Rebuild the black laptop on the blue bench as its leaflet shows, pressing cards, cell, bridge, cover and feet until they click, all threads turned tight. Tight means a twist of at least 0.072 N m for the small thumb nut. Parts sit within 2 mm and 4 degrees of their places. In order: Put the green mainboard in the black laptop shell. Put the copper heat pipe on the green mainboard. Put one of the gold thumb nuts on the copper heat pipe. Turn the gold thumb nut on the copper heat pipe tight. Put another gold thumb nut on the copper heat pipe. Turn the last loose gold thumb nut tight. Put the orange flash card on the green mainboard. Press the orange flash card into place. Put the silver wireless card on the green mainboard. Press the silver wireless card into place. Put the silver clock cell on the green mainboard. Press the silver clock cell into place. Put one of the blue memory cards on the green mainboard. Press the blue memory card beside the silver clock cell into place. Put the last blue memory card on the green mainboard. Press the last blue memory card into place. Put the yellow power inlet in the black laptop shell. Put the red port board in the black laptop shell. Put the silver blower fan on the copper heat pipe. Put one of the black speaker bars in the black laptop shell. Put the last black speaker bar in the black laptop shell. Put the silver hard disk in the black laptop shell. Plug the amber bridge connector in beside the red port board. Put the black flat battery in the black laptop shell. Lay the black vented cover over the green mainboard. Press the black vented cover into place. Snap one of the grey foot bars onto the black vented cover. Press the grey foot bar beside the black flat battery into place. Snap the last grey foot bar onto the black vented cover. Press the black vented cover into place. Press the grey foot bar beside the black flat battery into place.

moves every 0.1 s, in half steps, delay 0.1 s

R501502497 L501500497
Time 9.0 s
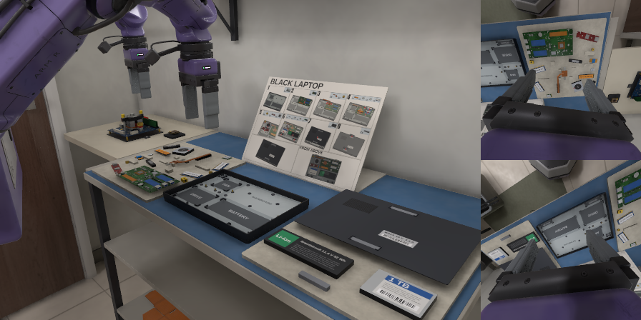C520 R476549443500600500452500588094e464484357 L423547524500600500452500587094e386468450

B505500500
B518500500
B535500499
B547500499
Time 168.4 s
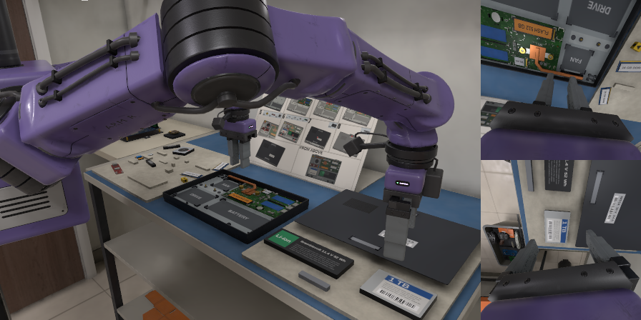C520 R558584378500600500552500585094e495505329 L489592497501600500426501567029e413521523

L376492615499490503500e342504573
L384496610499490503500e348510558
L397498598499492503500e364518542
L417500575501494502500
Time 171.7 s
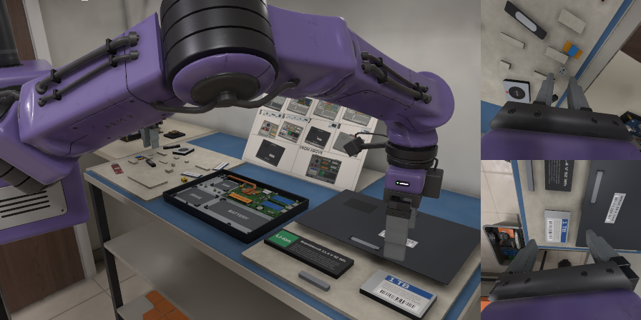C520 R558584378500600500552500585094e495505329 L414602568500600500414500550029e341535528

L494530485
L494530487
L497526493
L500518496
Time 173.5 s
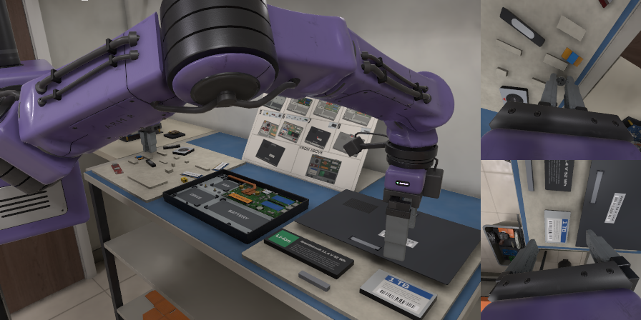C520 R558584378500600500552500585094e495505329 L413603567500600501414500550019e340535527

L535466456500532500500
L551472436498548501500
L571476412498564501500
L588476392500578500500
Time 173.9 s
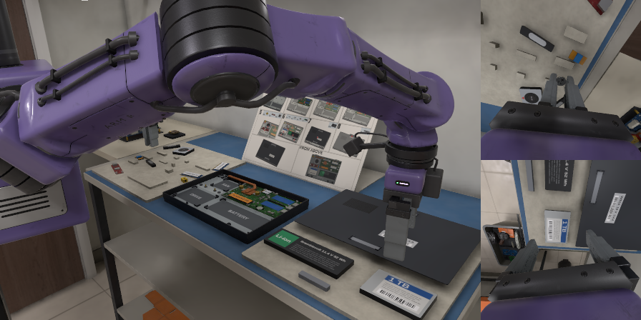C520 R558584378500600500552500585094e495505329 L419597560500600500424500565019e342534529

L601478377500588500500
L607482370500594500500e573476527
L609486365498598501500e588474527
L610488362498598501500e597478523
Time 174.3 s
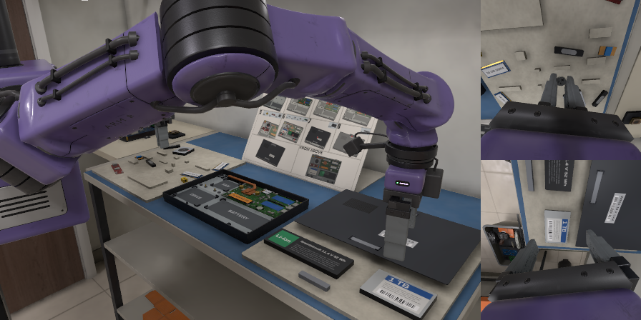C520 R558584378500600500552500585094e495505329 L434593541500600501463499593019e355529533

L612490362497598499500e610480517
L611494364499596498500
L604496374499590498500
L594498387499582498500
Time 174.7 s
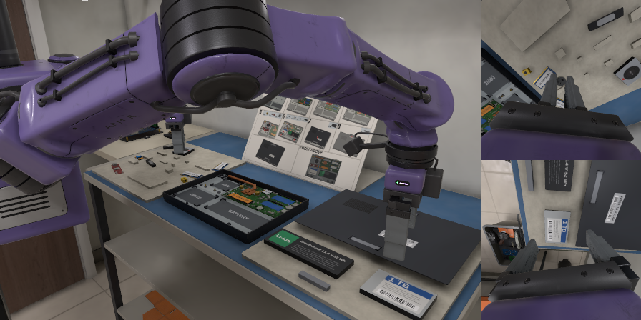C520 R558584378500600500552500585094e495505329 L451591520500600501516499599019e375525535

L576500405499568498500
L560502428499552498500
L548502444499540498500e539506494
L540502452500534500500e533510494
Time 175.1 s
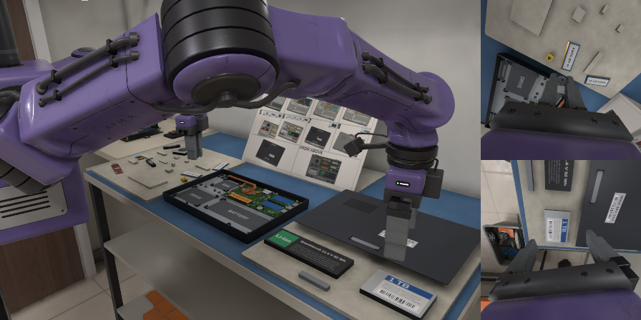C520 R559584378500600500552500585094e495505329 L463591505500600501551500586019e389523533

L544502446500538500500e540512491
L555504432500548500500e555510485
L573506413500562500500e578510473
L591508393500576500500e594518461
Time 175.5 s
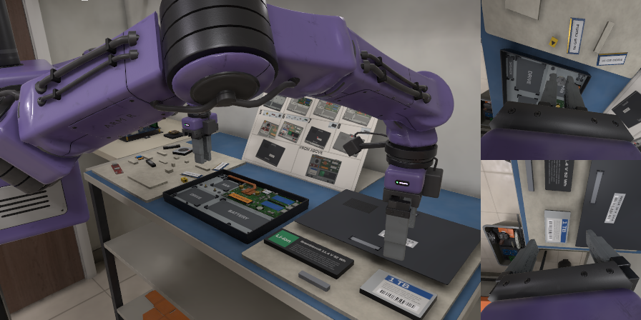C520 R558584378500600500552500585094e495505329 L470591496500600500569500572019e400523530

L602510379500588500500e606524447
L609512369499594498500e614530431
L610516367499596498500e606538423
L606522368499592498500e598544415
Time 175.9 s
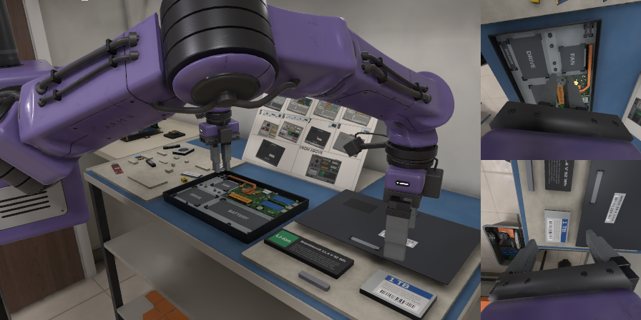C520 R559584378500600500552500585094e495505329 L486593478499600500594500533019e421527518

L597524381499584498500
L582526399499572498500
L566526421499558498500
L548526444499542498500
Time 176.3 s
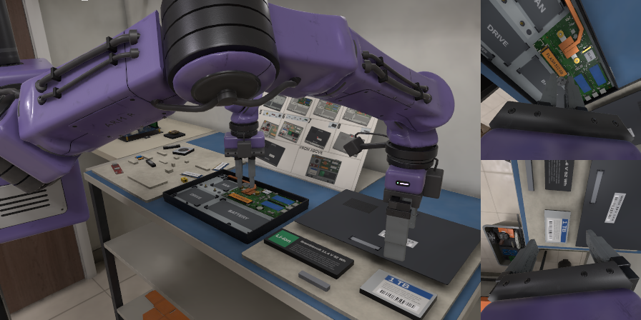C520 R559584378500600500552500585094e495504329 L501596459499600500599501488019e435533502

L531528467499528498500e510526483
L519534483e501528497
L509532492
hold
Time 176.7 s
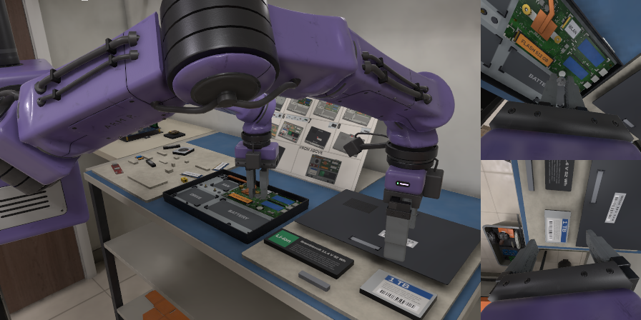C520 R558584378500600500552500585094e495505329 L505600454500600500596500473019e437537498

hold
L504506500
hold
hold
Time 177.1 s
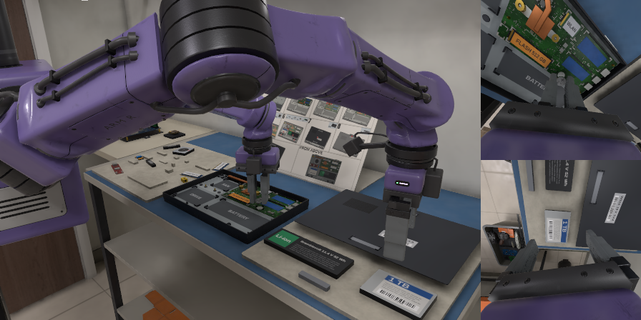C520 R558584378500600500552500586094e495505329 L505602453500600500596499472019e437537498

L504510500
L504516500501498502500
L504522500
L504522498
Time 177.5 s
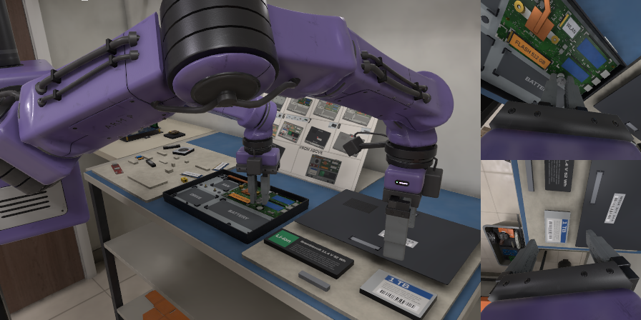C520 R558584378500600500552500585094e495505329 L506603454500600500596500473019e438538497

L504520498
L502518499
L503514501
hold
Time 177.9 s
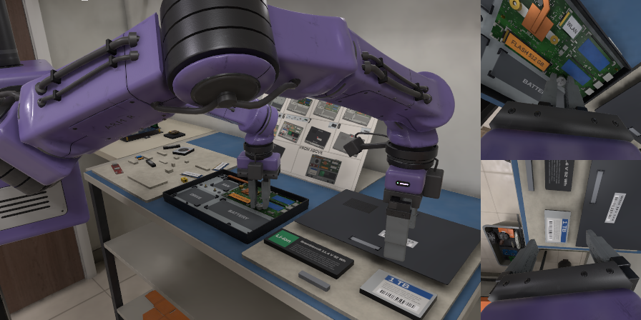C520 R558584378500600500552500585094e495505329 L506606454500600500596500473019e438539497

hold
hold
L504506500500500500510
L504506500500500500504
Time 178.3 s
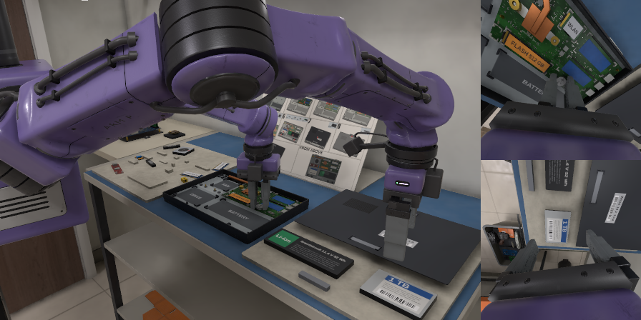C520 R558584378500600500552500585094e495505329 L506606454500600500596500473020e438539497

hold
hold
L503502501
L502498499
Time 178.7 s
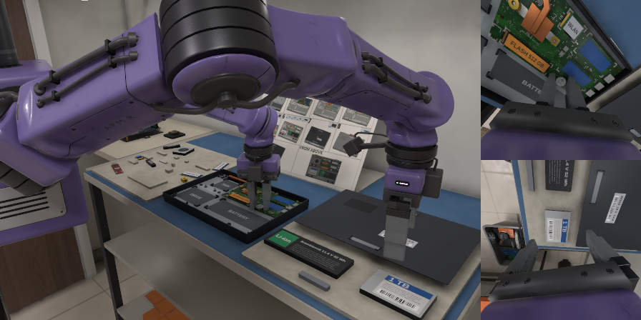C520 R558584378500600500552500585094e495505329 L506606454500600500596500473023e438539497

L504494498
L504492498
L504494500
hold
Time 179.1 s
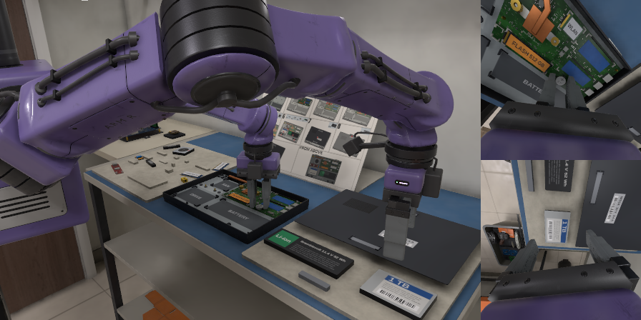C520 R558584378500600500552500585094e495505329 L506605454500600500596500473023e438538497

hold
hold
hold
hold
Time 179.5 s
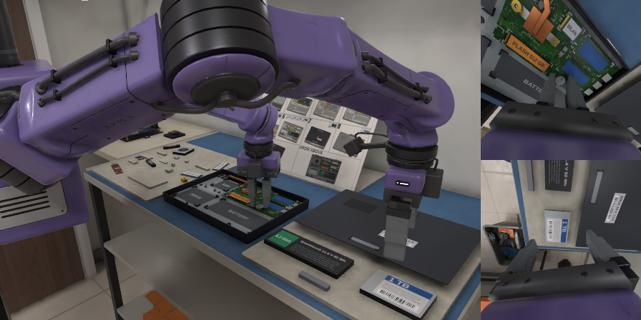C520 R558584378500600500552500585094e495505329 L506605454500600500596500473023e438538497

hold
hold
L503504501
L503506501
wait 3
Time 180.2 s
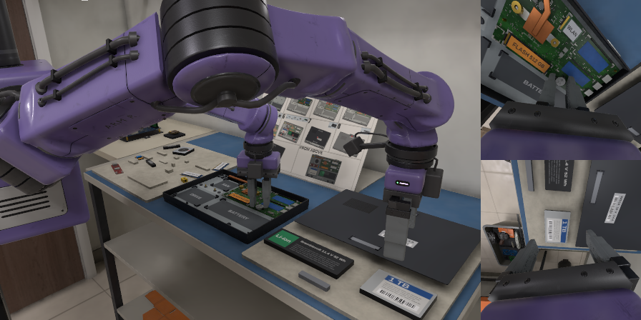C520 R558584378500600500552500585094e495505329 L506605454500600500596500473023e438538497

L504502498500500500477
hold
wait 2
L504504498
L502510499
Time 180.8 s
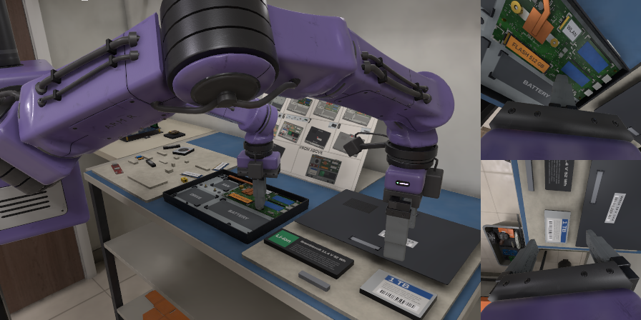C520 R558584378500600500552500585094e495505329 L506605454500600500596500473000e438538497

L502516499
L502522499e488516518
L502528499e489520516
L502534499
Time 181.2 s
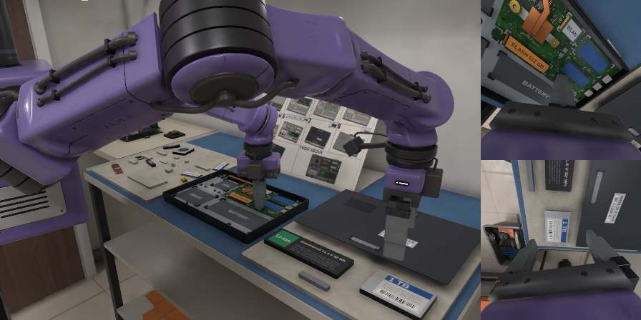C520 R558584378500600500552500585094e495505329 L506606454501600500596499473000e438539497

L502538499
L502538499
hold
L502532499
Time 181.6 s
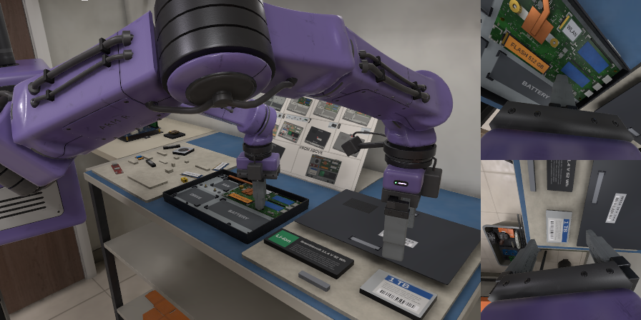C520 R558583377500600500552500586094e496504330 L506606454501600500596499473000e437540497

L502524499
L502518499
L502512499
L502510499
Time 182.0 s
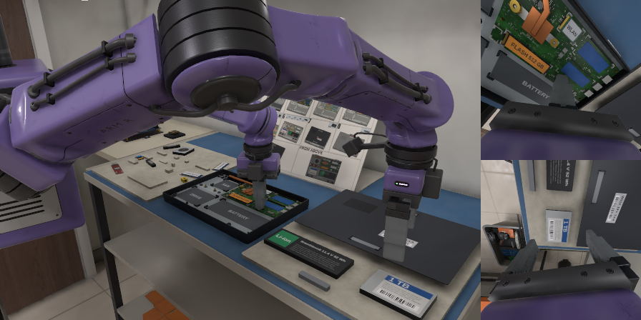C520 R558584378500600500552500586094e496504331 L506606454501600500596499473000e437540498

hold
hold
hold
hold
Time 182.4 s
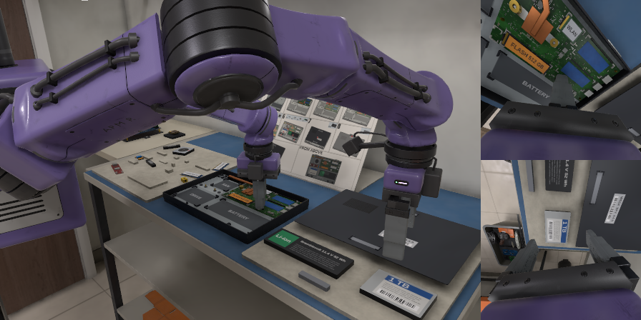C520 R558584378500600500552500585094e496504331 L506606454500600500596499473000e437540498

L502498499501500502530
L502486499
L501468502e492480517
L496454506500504500500e487476525
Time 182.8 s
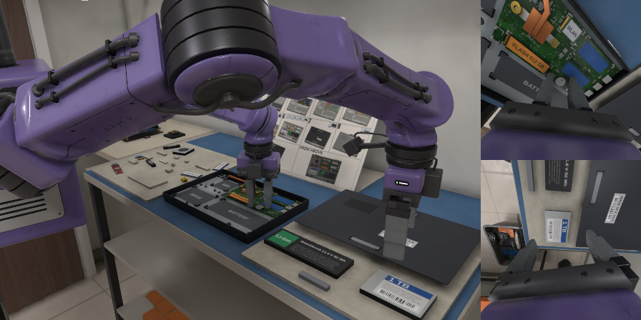C520 R558584378500600500552500585094e496504331 L506604455500600500596500473030e437538498

L489456514500514500500
L479464522501526502500
L465472539501542502500
L450476559501556502500e441498580
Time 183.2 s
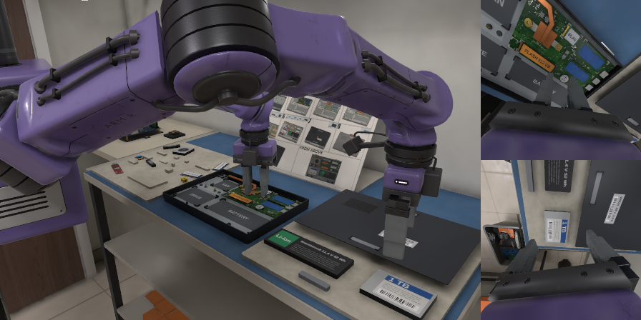C520 R558584379500600499552501586094e495504330 L503597459500600500593500462030e435535503

L429476581500574500500e414508603
L416478598500586500500e399512608
L412482602500590500500e388516604
L416488598501584502500e387514591
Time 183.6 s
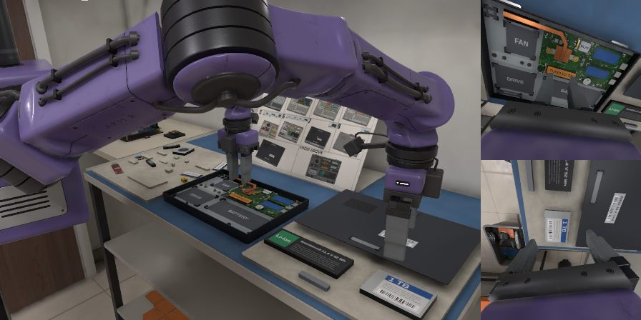C520 R558584378500600500552500585094e495504329 L491593473500600500569499427030e422536517

L429496583501572502500e399514573
L445498568501558502500e413514556
L458502549501544502500
L466502541501536502500
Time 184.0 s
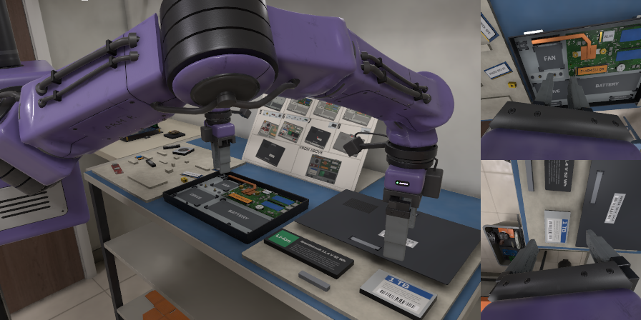C520 R558584378500600500552500585094e495505329 L480592485500600500539500408030e410538526

L463504545501538502500
L454504555501548502500
L437506576500564500500e395516539
L424508590500578500500e377520539
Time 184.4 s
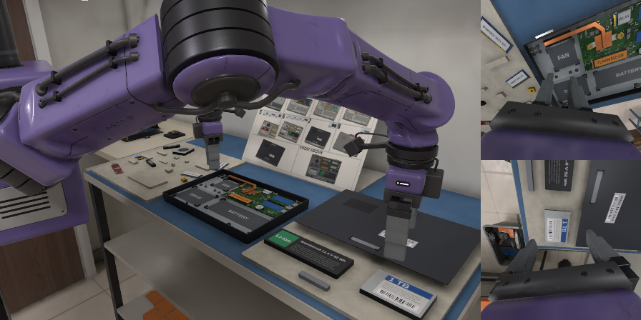C520 R559584378500600500552500585094e495505329 L473592493500600500515500401030e401539530

L413516601500586500500e362522534
L412520602501588502500e363516525
L420524592501580502500
L435524576503568501500
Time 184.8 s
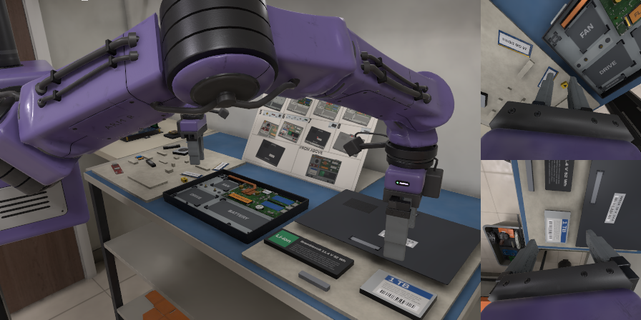C520 R558584378500600500552500585094e495505329 L459595510500600500469500405030e382542535

L454524555502552499500
L469526538500536500500
L483530521501520502500
L491532510
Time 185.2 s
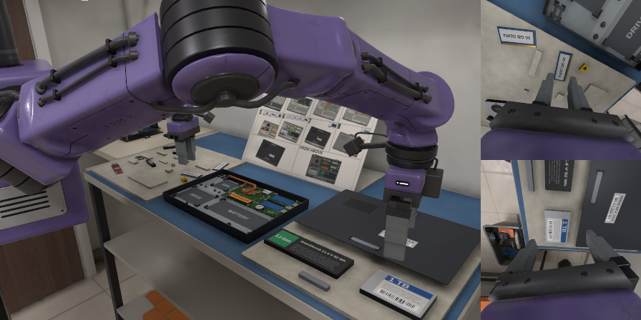C520 R558584378500600500552500585094e495505329 L453599517501600500447500415030e373542535

L497526503
L500516500
L502506499500500500500
hold
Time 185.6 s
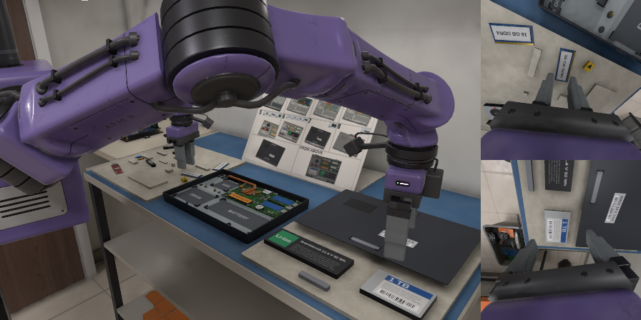C520 R558584378500600500552500585094e495505329 L452602518500600501446500416030e372543535

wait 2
L501502497
L503502497
L506508493
L512516488
L513524485
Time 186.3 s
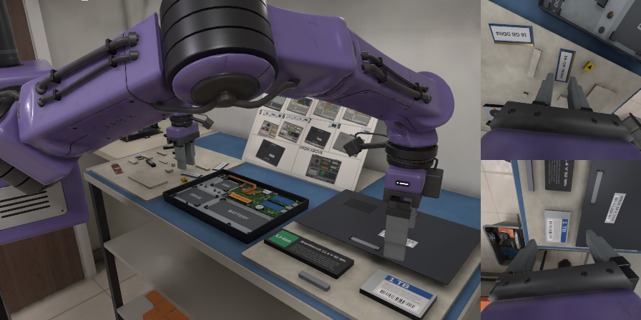C520 R558584378500600500552500585094e495505329 L453602518500600500446500416030e373543535

L512528488
L508528492
L504524494
L502518495
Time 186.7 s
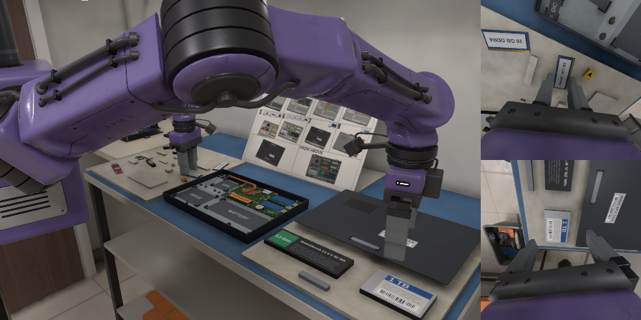C520 R559584378500600500552500585094e495505329 L454606516500600500446500416030e375544535

L501510497
hold
hold
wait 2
L502502499500500500486
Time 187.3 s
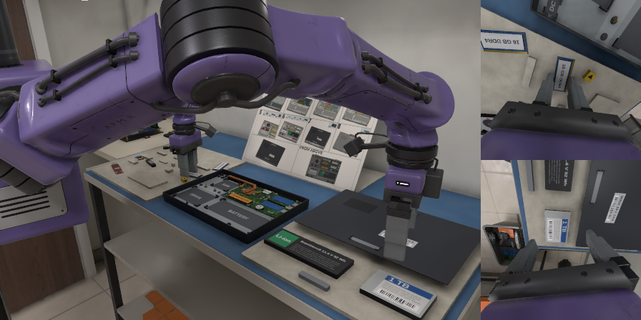C520 R558584378500600500552500585094e495505329 L454608516500600500446500416030e375545535

hold
hold
L502502499500500500493
L502496499
L502484499500500500504
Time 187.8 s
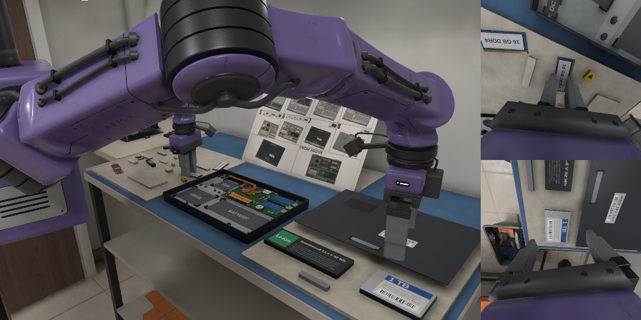C520 R558584378500600500552500585094e495505329 L454607516500600500446500416020e375545535

L505468496e487494501
L508452492e492492501
L511452486500492500500
L516460482500480500500
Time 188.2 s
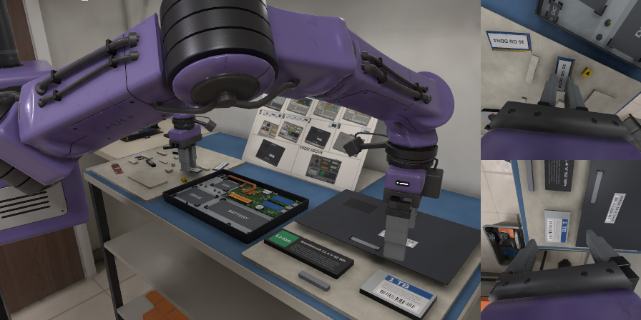C520 R558584378500600500552500585094e495505329 L455601516500600500446500416020e375544535

L527470471500460500500
L541476458498442501500
L558476442500422500500
L571478427500406500500e572494490
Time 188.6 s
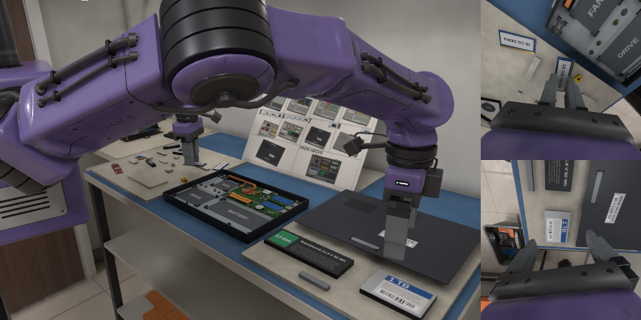C520 R558584378500600500552500585094e495505329 L460597510500600500471500404020e382542535

L582478418500392500500e585488485
L586482412500384500500e589488479
L585486415500384500500e585480476
L579490417500390500500e578480473
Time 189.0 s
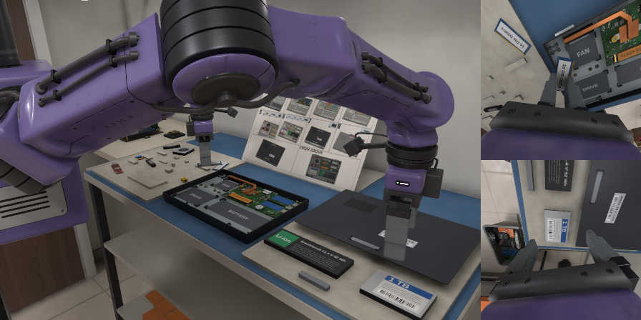C520 R559584378500600500552500585094e495505329 L473593497500600500531500405020e399539531

L571494427499404498500e565480474
L559496439499420498500e550486476
L547500453500436500500e537492479
L536500462500450500500
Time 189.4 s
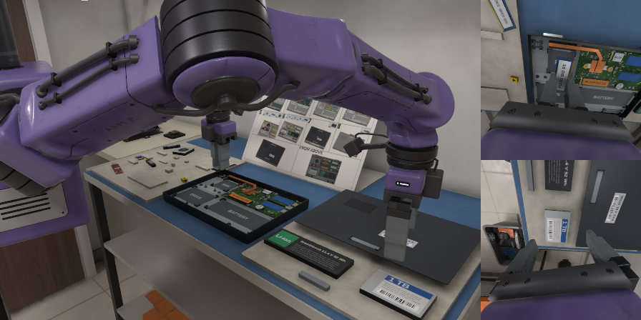C520 R559584378500600500552500585094e495505329 L483592487500600500571500430020e411536525

L534502463500454500500
L539502459500448500500
L552502449502432499500
L565504434500414500500e550484460
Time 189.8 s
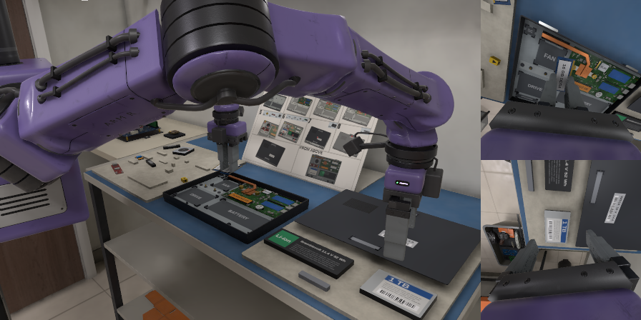C520 R558584378500600500552500585094e495504329 L489592481500600500589500454020e418534520

L576508423500400500500e562484447
L583512416500390500500e563490435
L585514415502386499500e567488423
L585520415501386497500e560492422
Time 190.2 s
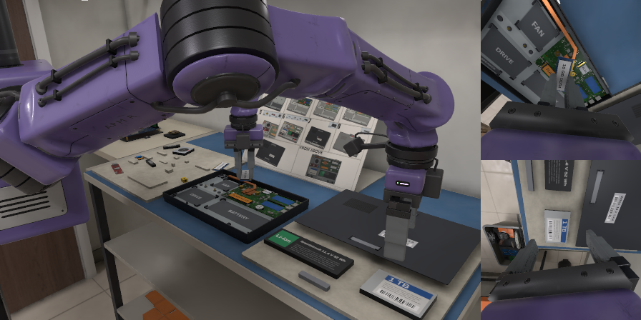C520 R559584378500600500552500585094e495505329 L499593470499600500600501501020e428532512

L577522422501394497500e551496423
L569522433499408498500
L554524448499428498500
L539524463499448498500
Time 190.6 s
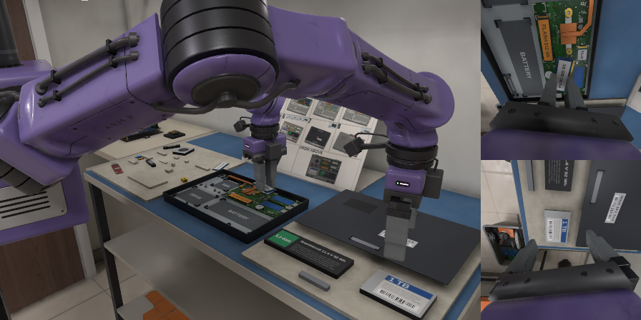C520 R559584378500600500552500585094e495505329 L511596458499600500584500555020e438531496

L524526476499468498500
L514532487500484500500
L510530493
hold
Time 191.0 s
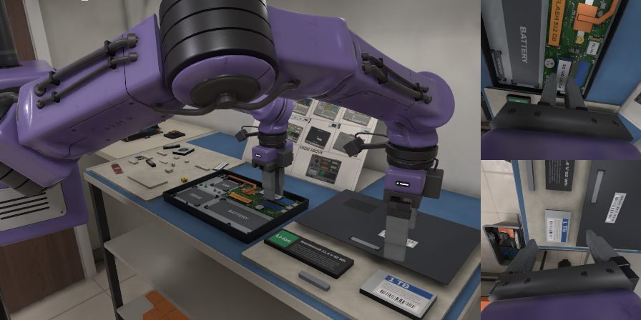C520 R558584378500600500552500586094e495505329 L514601454500600500572500569020e442533489

L504514500
hold
hold
L505504502500498500500
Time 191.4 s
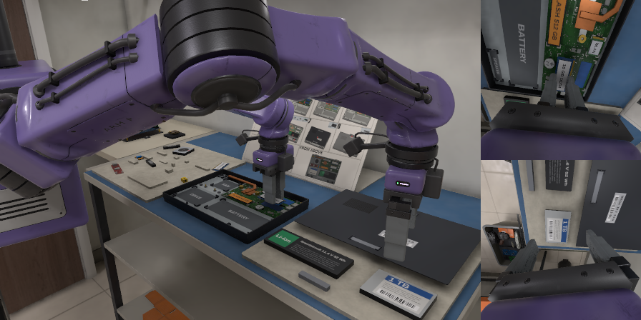C520 R558584378500600500552500585094e495505330 L514602454500600500572500569020e442533489

hold
L504504500
hold
hold
L504510498500502500500
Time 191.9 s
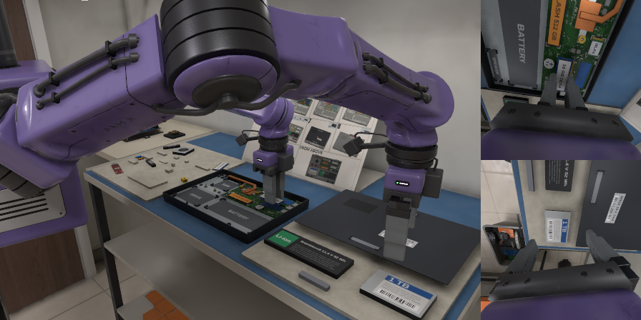C520 R558584378500600500552500585094e495505330 L515602454500600500571500570020e442533489

L505516498
L505522498
L505522498
L505520498
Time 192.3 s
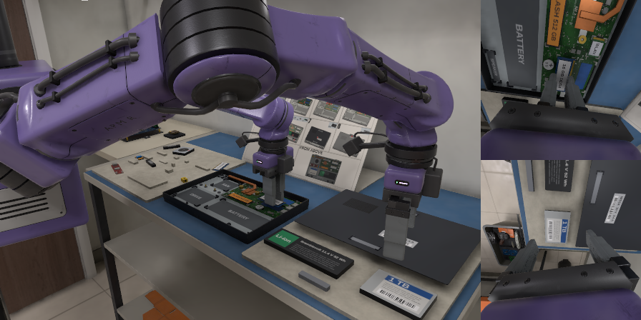C520 R558584378500600500552500585094e495505330 L515604454500600500572500569020e442534488

L505518498
hold
hold
hold
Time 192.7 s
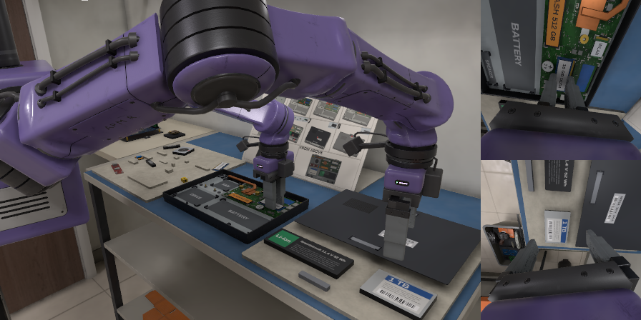C520 R558584378500600500552500585094e495505329 L515606454500600500572500569020e442535488

hold
hold
L504506498501500502510
L504506498501500502504e494506516
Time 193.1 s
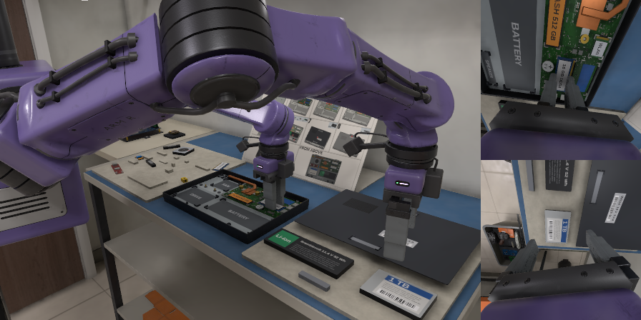C520 R558584378500600500552500585094e495505329 L515606454500600500572500569030e442535487

hold
hold
L503502501
L502496504
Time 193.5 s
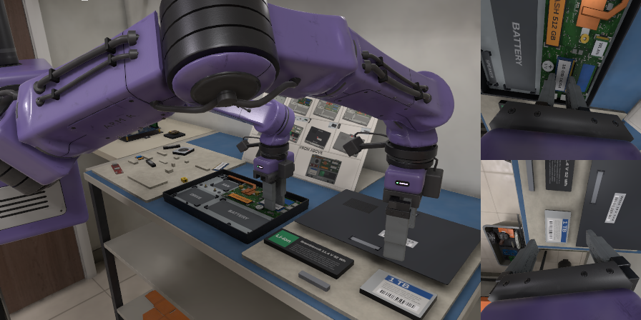C520 R558584378500600500552500585094e495504329 L515606454500600500572500569024e442536487

L499492507
L496492511
L494498511
hold
